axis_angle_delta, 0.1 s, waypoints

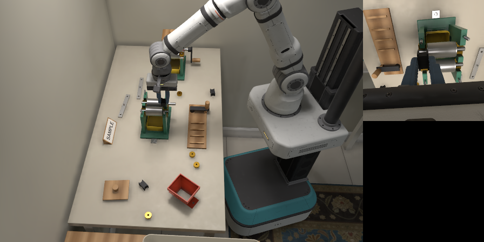R 547 -84 181, -1 1 -100, 95 -31 -1, 19. Base. Camera 710 799 1142, -16 -61 -77, -96 26 -1

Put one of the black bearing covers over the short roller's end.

position: -0.3 -0.6 -2.0; rotation: -0.74 -0.15 -0.66 0.6; gripper: 1.1
base: 0.0 0.0 0.0
